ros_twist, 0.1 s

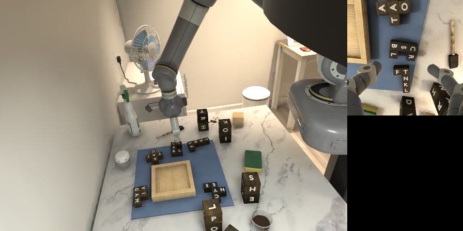R 580 -112 119, -1 -2 -100, 31 -95 2, 87, tips 0 -56 176, 30 125 157, 0 54 178, -30 118 163. Camera 367 671 721, 22 -81 -54, -98 -18 -12

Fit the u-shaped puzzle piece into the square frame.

twist: {linear: {x: 0.011, y: 0.014, z: -0.150}, angular: {x: -0.01, y: 0.00, z: -0.19}}
gripper: {position: 0.087}
thumb: {thumb_x: 0.000, thumb_y: 0.000, thumb_z: 0.000}
index: {index_x: 0.000, index_y: 0.000, index_z: 0.000}
middle: {middle_x: 0.000, middle_y: 0.000, middle_z: 0.000}
ring: {ring_x: 0.000, ring_y: 0.000, ring_z: 0.000}
